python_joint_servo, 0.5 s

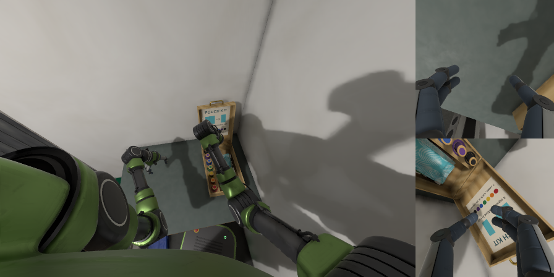R joints -40 24 87 -37 -110 -30, 605 89 329, 63 15 -76, 24 89 38, 23, tips 0 -21 146, 12 19 146, -12 19 146. L joints 41 -4 101 40 -91 99, 406 407 167, 0 0 -100, 73 -68 0, 89, tips 0 53 146, 12 -53 147, -12 -52 147. Torso joints 820. Base. Camera 104 18 1016, 56 12 -82, 22 -98 0
right.servo_j([-0.701, 0.428, 1.517, -0.640, -1.919, -0.519])
right.gripper.move(0.023)
right.move_thumb(0.000, -0.021, 0.146)
right.move_index(0.012, 0.019, 0.146)
right.move_middle(-0.012, 0.019, 0.146)
left.servo_j([0.709, -0.063, 1.760, 0.697, -1.596, 1.735])
left.gripper.move(0.089)
left.move_thumb(0.000, 0.053, 0.146)
left.move_index(0.012, -0.053, 0.147)
left.move_middle(-0.012, -0.052, 0.147)
torso.move(0.820)
base.move(0.000, 0.000, 0.000)

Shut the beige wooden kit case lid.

right.servo_j([-0.606, 0.435, 1.626, -0.400, -1.891, -0.298])
left.move_thumb(0.000, 0.054, 0.146)
left.move_middle(-0.012, -0.053, 0.147)
